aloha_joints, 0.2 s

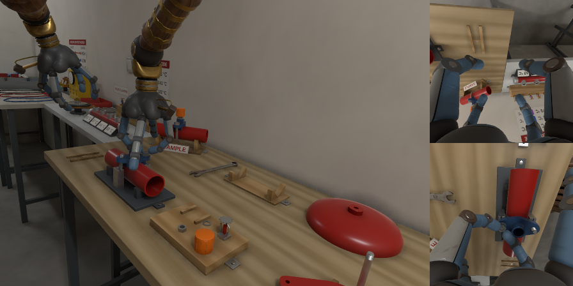R joints 12 65 -120 79 67 -59 -57, 573 45 976, 0 -1 -100, -75 66 0, 13, tips 0 -16 163, 146 0 157, 0 17 163, -145 0 158. L joints -63 49 127 123 -16 -75 -120, 500 406 1087, 39 15 -91, -70 69 -19, 110, tips 0 65 179, 64 0 179, 0 -65 179, -65 0 178. Torso joints 721. Base. Camera 199 -593 1238, 69 67 -29, 71 -69 9
[-1.099, 0.850, 2.219, 2.153, -0.276, -1.308, -2.102, 0.56, 0.000, 0.065, 0.179, 0.064, 0.000, 0.179, 0.000, -0.065, 0.179, -0.065, 0.000, 0.178, 0.206, 1.135, -2.095, 1.386, 1.164, -1.025, -1.000, 0.07, 0.000, -0.016, 0.163, 0.146, 0.000, 0.157, 0.000, 0.017, 0.163, -0.145, 0.000, 0.158, 0.721, 0.000, 0.000, 0.000]

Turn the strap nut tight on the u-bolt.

[-1.099, 0.850, 2.219, 2.153, -0.276, -1.308, -2.103, 0.56, 0.000, 0.064, 0.179, 0.065, 0.000, 0.179, 0.000, -0.065, 0.179, -0.065, 0.000, 0.179, 0.207, 1.132, -2.094, 1.386, 1.162, -1.026, -0.992, 0.00, 0.000, -0.014, 0.160, 0.141, 0.000, 0.161, 0.000, 0.013, 0.159, -0.141, 0.000, 0.162, 0.721, 0.000, 0.000, 0.000]
